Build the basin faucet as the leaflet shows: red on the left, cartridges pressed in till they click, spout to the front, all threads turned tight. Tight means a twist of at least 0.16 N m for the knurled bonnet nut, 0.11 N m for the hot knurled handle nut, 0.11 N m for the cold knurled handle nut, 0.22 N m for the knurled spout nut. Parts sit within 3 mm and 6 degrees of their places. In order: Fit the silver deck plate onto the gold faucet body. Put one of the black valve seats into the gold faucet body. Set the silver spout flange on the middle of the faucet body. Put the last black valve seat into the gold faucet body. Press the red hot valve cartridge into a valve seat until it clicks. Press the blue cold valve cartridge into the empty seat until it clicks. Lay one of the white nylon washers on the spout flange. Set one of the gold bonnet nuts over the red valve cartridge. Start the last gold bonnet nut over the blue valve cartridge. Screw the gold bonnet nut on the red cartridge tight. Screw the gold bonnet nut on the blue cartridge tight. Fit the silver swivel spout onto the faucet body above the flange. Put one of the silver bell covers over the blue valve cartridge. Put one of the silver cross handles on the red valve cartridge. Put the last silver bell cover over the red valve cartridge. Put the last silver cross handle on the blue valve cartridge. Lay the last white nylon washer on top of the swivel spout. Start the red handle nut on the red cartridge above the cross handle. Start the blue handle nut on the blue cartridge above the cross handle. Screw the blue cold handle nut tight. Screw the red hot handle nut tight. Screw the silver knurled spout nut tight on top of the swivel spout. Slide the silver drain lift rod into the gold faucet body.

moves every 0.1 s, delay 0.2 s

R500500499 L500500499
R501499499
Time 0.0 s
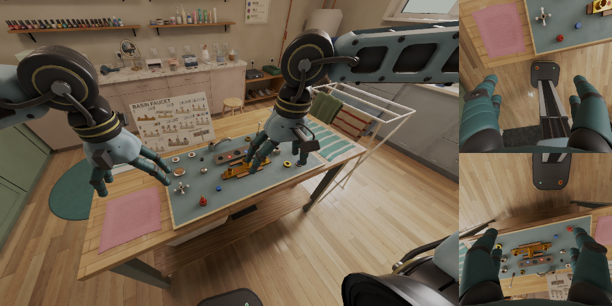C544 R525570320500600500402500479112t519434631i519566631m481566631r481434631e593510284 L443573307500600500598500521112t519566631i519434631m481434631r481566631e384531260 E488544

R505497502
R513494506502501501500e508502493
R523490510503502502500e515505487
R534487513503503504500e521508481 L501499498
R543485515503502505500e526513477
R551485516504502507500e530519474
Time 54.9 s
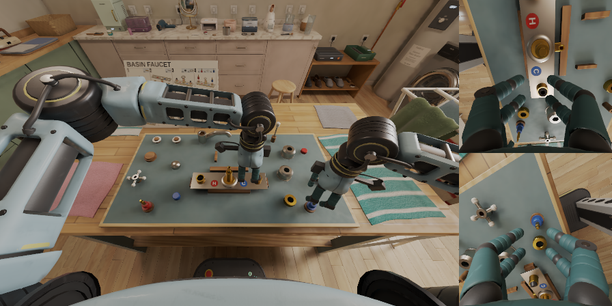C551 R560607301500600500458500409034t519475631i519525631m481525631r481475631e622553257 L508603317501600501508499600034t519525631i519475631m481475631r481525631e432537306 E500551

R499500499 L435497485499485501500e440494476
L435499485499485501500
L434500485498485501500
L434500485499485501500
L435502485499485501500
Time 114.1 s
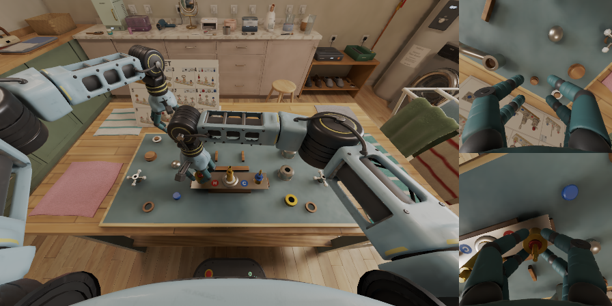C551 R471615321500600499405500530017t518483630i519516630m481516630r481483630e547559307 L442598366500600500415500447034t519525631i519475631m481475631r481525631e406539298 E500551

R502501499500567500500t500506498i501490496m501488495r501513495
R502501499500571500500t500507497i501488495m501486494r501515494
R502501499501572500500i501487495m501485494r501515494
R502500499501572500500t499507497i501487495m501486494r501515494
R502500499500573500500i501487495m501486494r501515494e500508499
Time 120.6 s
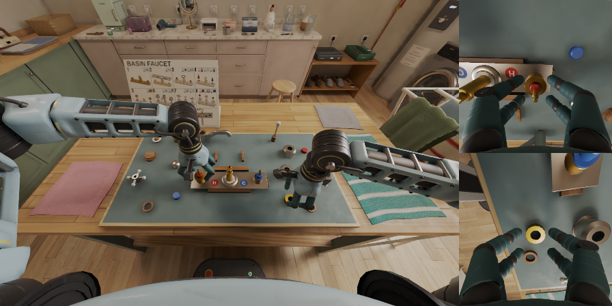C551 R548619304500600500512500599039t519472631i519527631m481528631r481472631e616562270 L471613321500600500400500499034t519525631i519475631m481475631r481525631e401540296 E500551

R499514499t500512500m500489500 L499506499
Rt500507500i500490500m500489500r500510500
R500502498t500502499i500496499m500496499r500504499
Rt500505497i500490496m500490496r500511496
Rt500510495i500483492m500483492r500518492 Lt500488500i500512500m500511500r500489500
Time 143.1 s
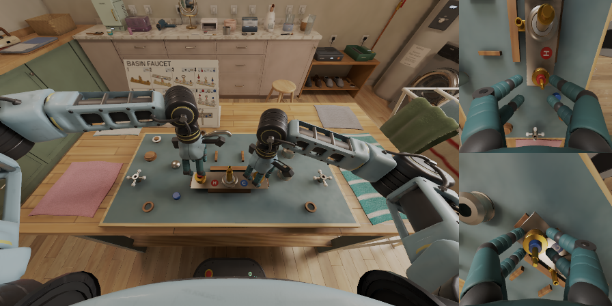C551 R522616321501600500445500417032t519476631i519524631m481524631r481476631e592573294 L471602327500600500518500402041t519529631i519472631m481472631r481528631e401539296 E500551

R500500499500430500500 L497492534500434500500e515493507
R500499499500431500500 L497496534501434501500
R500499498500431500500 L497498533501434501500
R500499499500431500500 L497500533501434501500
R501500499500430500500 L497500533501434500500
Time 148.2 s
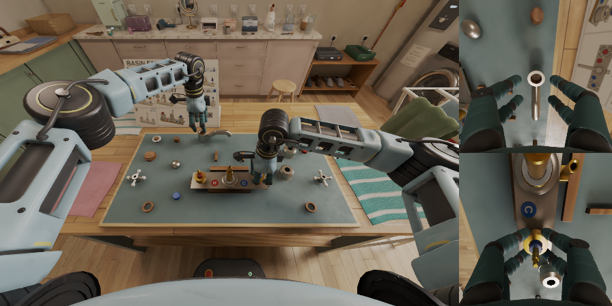C551 R522616321499600500519500598014t519486631i519516631m481516631r481484631e594564295 L467604374500600500500500600042t519529631i519471631m481471631r481529630e431543306 E500551

R500499499500569499500
R500499499500569499500
R500499499500569500500
R500499499501569500500
R500499499501569500500
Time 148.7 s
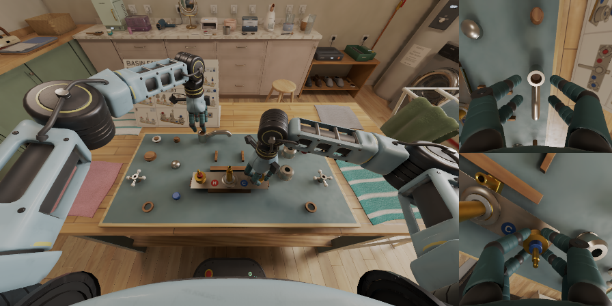C551 R522616321500600500594500535014t519486631i519516631m481516631r481484631e594567295 L467604374500600500500500600042t519529631i519471631m481471631r481529630e431543306 E500551

R500499499500569500500
R500499499500569500500
R500499499500569500500e498504500
R500499499500569499500
R500499499500569499500
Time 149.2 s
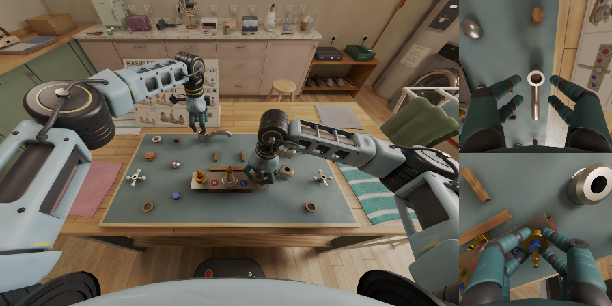C551 R522617321500600500578500438014t519486631i519516631m481516631r481484631e593570294 L467604374500600500500500600042t519529631i519471631m481471631r481529630e431543306 E500551

R500499499500569500500
R500499499500569500500
R500499499500570500500
R500499499500570500500
R500499499500569500500
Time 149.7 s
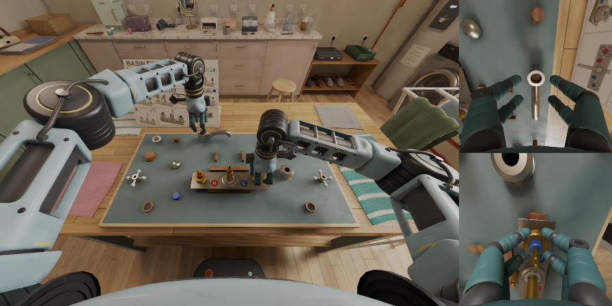C551 R522617321500600500487500401014t519486631i519516631m481516631r481484631e592572294 L467605374500600500500500600042t519529631i519471631m481471631r481529630e431543306 E500551

R500499499500569500500
R500499499500569500500
R500499499500569500500
R500499499500565500500e498505499
R499499499500546500500
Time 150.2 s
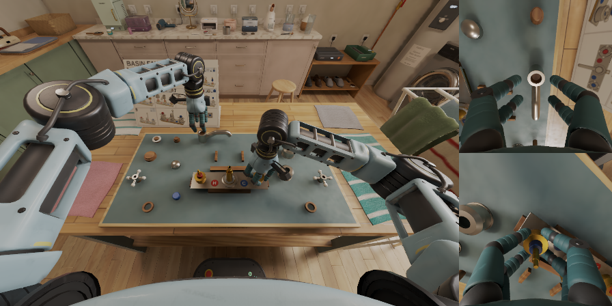C551 R522617321500600500408500461014t519486631i519516631m481516631r481484631e592576293 L467605374500600500500500600042t519529631i519471631m481471631r481529630e431543306 E500551

R500499499500525500500
hold
Rt499507498i501486495m501489496r501513495
hold
Ri501486494
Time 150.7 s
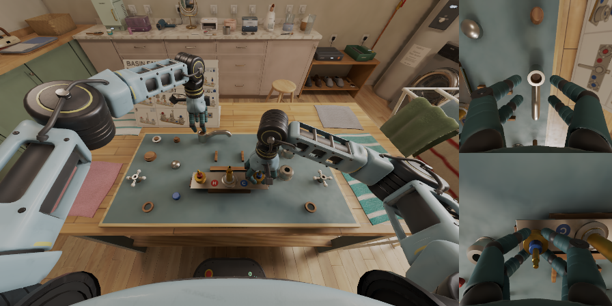C551 R522617321500600499400500501014t519486631i519516631m481516631r481484631e591577293 L467605374500600500500500600042t519529631i519471631m481471631r481529630e431543306 E500551

Rt500504498i500492497m500494498r500507497
Rt500501500i500499500m500499500r500501500
Rt500498500i500502500m500502500r500498500
Rt500496500i500504500m500504500r500496500
Rt500492500i500507500m500507500r500492500
Rt500491500i500507499m500508500r500492500
Ri500505499m500506500r500495500
Rt499498500i500501500m500501500r500499500
R499499499500487500500
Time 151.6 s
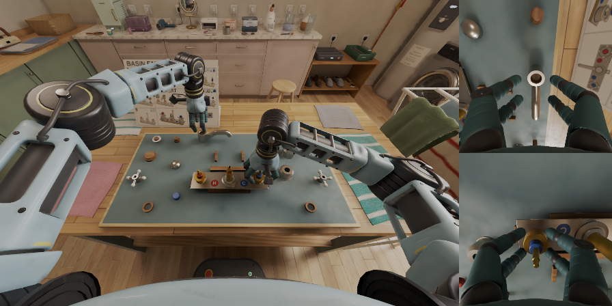C551 R522617321500600499400500501033t519475631i519525631m481525631r481475631e591577293 L467605374500600500500500600042t519529631i519471631m481471631r481529630e431543306 E500551

R499499499500465500500i500499500
R499499499500445500500t500501500
R500500499500434500500
R500499499500430500500
R500499499500429500500
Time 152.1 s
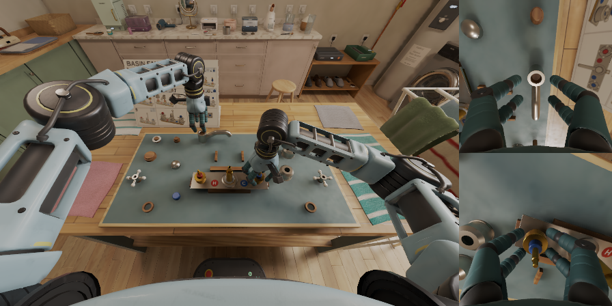C551 R522617321500600499413500450032t518476631i519524631m481524631r481476631e592575293 L467605374500600500500500600042t519529631i519471631m481471631r481529630e431543306 E500551

R500499499500429500500
R500499499500430500500
R500499499500430500500
R500499499500429500500
R500500498500442500500t500510500i500490500m500489500r500510500
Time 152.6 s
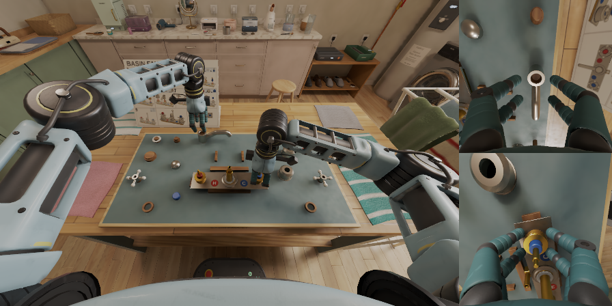C551 R522617321500600499501499400032t518476631i519524631m481524631r481476631e592572294 L467605374500600500500500600042t519529631i519471631m481471631r481529630e431543306 E500551

R500499499501464500500t500504499i500494499m500494499r500506499
Rt500504500i500496500m500496500r500504500
Ri500495500
Rt500504500i500495499m500495499r500506499
Rt500508498i500488496m500487496r500513496
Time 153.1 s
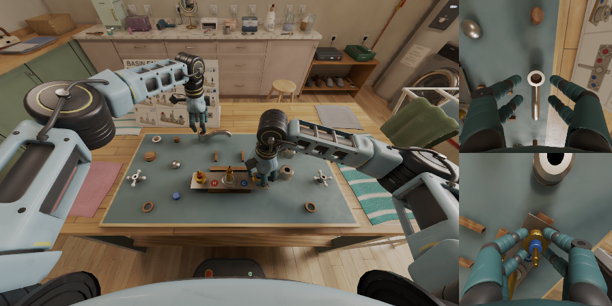C551 R522617321501600500551500414021t518481631i519519631m481519631r481481631e593570294 L467605374500600500500500600042t519529631i519471631m481471631r481529630e431543306 E500551

Rt500511496i500484493m500482493r500518493
Rt500508497i500487495m500486495r500514495
R500499499500510500500
R500499499500529500500t500506498
R500499499500545500500
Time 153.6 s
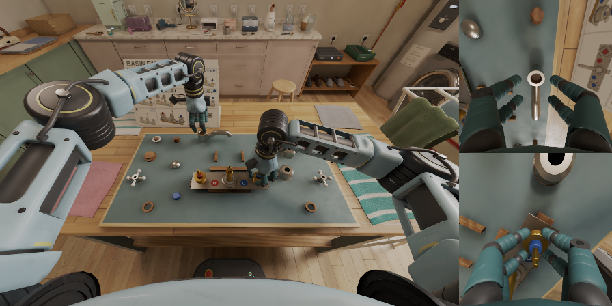C551 R522617321501600500549500413015t519485630i519516630m481517631r481483631e593570294 L467605374500600500500500600042t519529631i519471631m481471631r481529630e431543306 E500551

R500499499500555500500i500487495m500486494r500514494
R500499499500557500500t500508497i500486494m500484494r500516494
R500500499500558500500t499509496i500484493m500482492r500518492
R500499499500554500500t499510496i500483493
R500499499500547500500m500482492r500518492
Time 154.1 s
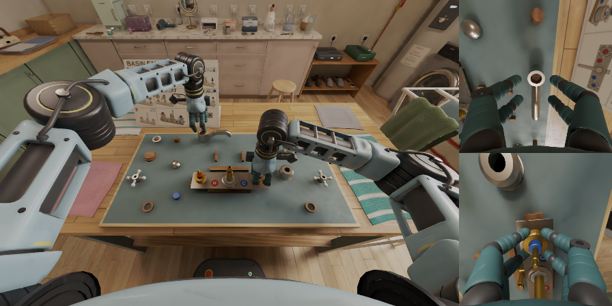C551 R522617321500600500475500403014t519485630i519516630m481516631r481484631e592573294 L467605374500600500500500600042t519529631i519471631m481471631r481529630e431543306 E500551

R500499499500537500500
R500499499500526500500
R500499499500518500500t500507497i500486494m500485494r500515494
R500499499500511500500t500506498i500488495m500487495r500513495
R500499499500507500500t500507497i500486494m500485493r500514494
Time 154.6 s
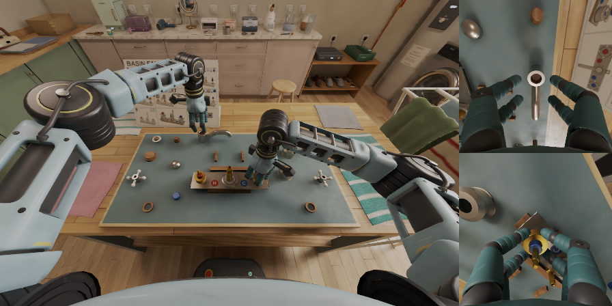C551 R522617321500600499430500429014t519485630i519515630m481516630r481484630e592575293 L467605374500600500500500600042t519529631i519471631m481471631r481529630e431543306 E500551

Rt500509497i500484494m500483493r500516494
Ri500484493m500482492r500517493
hold
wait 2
R500499499500507500500
R500499499500513500500
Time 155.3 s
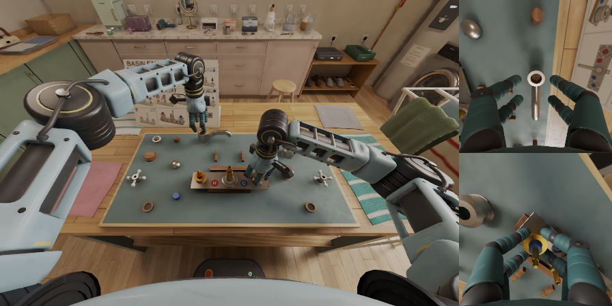C551 R522617321500600499426500433014t519485630i519515630m481516630r481484630e592575293 L467605374500600500500500600042t519529631i519471631m481471631r481529630e431543306 E500551

R500499499500514500500
R500499499500510499500
R500499499500506499500
hold
hold
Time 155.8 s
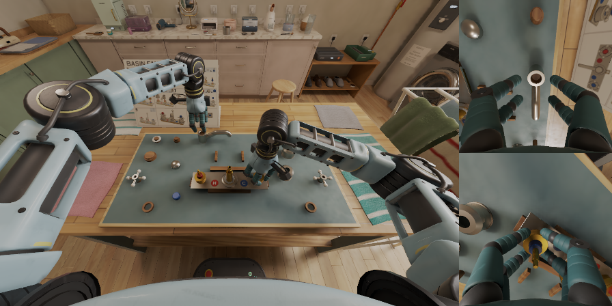C551 R522617321500600499417500444013t519485630i519515630m481516630r481484630e591575293 L467605374500600500500500600042t519529631i519471631m481471631r481529630e431543306 E500551

hold
Rt499507497i501488495m501486494r501513495 L499508499
Rt500502499i500496498m500495498r500504498 L499518499
Rt500499500i500501500m500501500r500499500 L499530499
R500498499t500497500i500503500m500503500r500497500 L499538499
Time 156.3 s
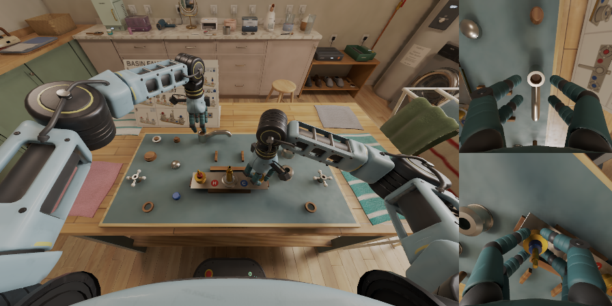C551 R522617321501600499417500445014t519485630i519515630m481516630r481484630e591575293 L467606375500600500500500600042t519529631i519471631m481471631r481529630e431543306 E500551

R500491499t500495500i500505500m500505500r500495500e502493502 L499537499500501499500
R501482500t500493500i500507500m500506500r500493500e502484505 L499531498t500495500i500505500m500505500r500495500
R504469503500499500500i500507500m500506500e504472507 L499521498t500489500i500511500m500511500r500489500
R508460507500496500500t500493501i500508501m500507501r500493501e507464506 L500513498i500511500m500511500
R519458518500493500500t499488501i500513501m500512501r500488501e510464502 Lt500489500i500511500m500511500r500489500
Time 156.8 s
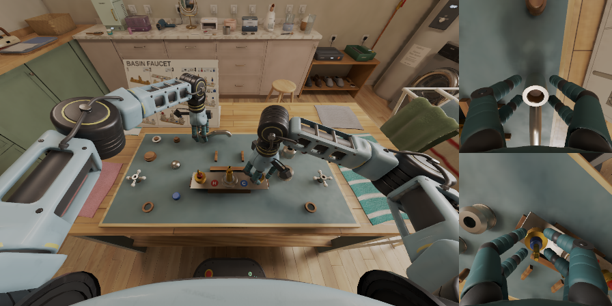C551 R522612321501600499417500445029t519477630i519522630m481523631r481477630e592571294 L467621375500600500501500600035t519525631i519474631m481475631r481526631e433552307 E500551

R531463528500491500500e513468497 L500502498t500497500i500505499m500505499r500495499
R540475537500489500500m500508500e515475493 Lt500488495i500520492m500520492r500481492
R546487542500488500500e516483490 Lt500480490i500531483m500531483r500470484
R548495544500488500500 Lt500480490i500530483r500471484
R549499544501487500500t500499500
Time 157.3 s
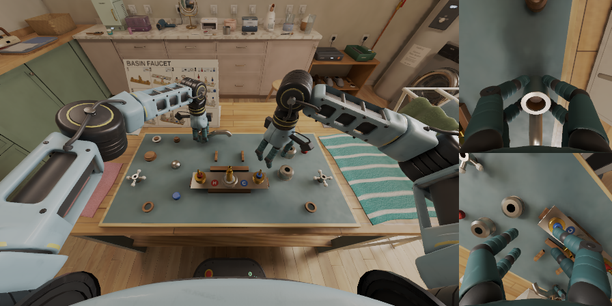C551 R535598334500600499425500434052t518466631i519534631m481534631r481466631e598558293 L467623375500600500501500600014t519516629i519485630m481487630r481515629e433552307 E500551

R547507543501488500500 Lm500527484
R545515541501489499500
R536528532501490499500
R525536522501492499500
R514535512 Lt499480490i500532480m500531480r500469481
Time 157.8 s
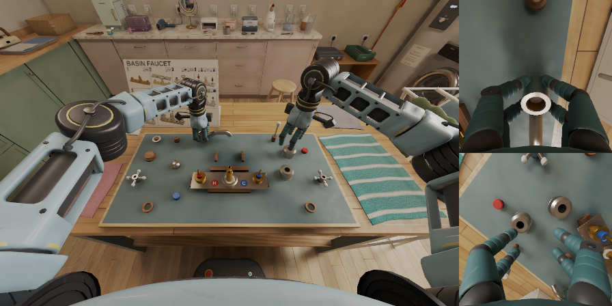C551 R553601351500600498436499423054t518465631i519535631m481535631r481466631e600557291 L467623375500600500501500600013t520515629i519486629m481487629r481514629e433552307 E500551

R506528505502497499500 Lt499477488i500536476m500534476r500465477
R502519501 Lt499474485i500539472m500537472r500462473
R500511498
R499505498 Lt498475486
R499502498500500500500 Lt498480490i500533479m500532479r500468480
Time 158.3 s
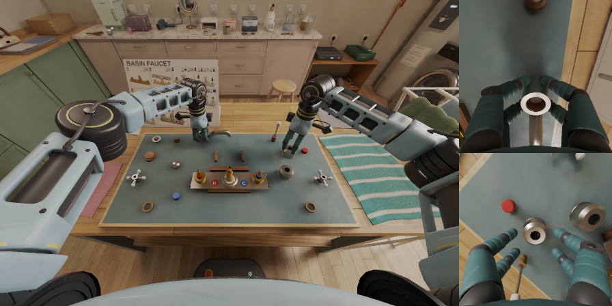C551 R558613355500600500442500419054t518465631i519535631m481535631r481466631e600561291 L467623374500600500501500600011t520514628i519486629m481487629r481514629e433552307 E500551

Lt498481491i500532480m500530481r500469481
Lt498478489i500536476m500534477r500466477
R500499499 Lt498479489i500535477r500466478
Lt499478488i500536476r501465477
R500503499 L500495498t499475486i500539472m500537472r500462473
R500511499 L500489498
R500518499 L500480499
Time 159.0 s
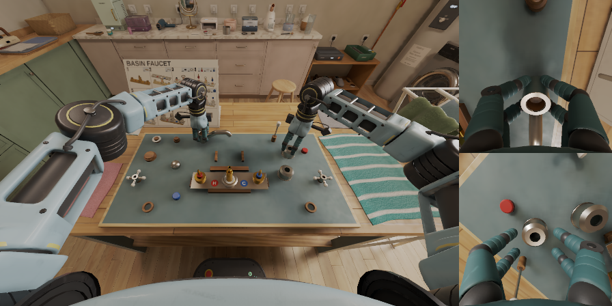C551 R558614355500600499441500419054t518465631i519535631m481535631r481466631e600562291 L467623374500600500501500600012t520514629i519486629m481487629r481514629e433552307 E500551

R500521498 L500471498
R500519498t500511500i500489500m500489500r500511500 L501468496
R500513499t500508499i500487498m500487498r500513498 L503470492500501500500
R500507499t500504500i500496500m500496500r500504500 L508474482500506500500
Rt500504500i500495500m500495500r500504500 L514479470500515500500
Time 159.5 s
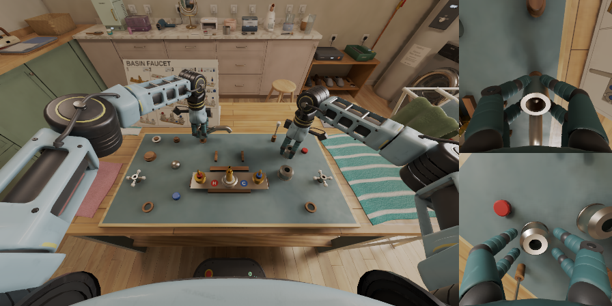C551 R558622355500600499442500419046t518469631i519531631m481532631r481469632e599565291 L467614374500600500501500600011t520513628i519486629m481487629r481514629e430547307 E500551

Rt500512497i500483495m500483495r500518495 L519484461499523500500e483482495
Rt500524492i500465486m500466486r500535485 L520487458499529499500e484484495
Rt500525489i500462481m500463481r500538480 L520488460498532499500e489486495
Rt500517494i500472488m500473489r500529488 L519489463498533499500e492490496
R499500499t500510497i500480493m500481493r500520493 L518489465498533499500
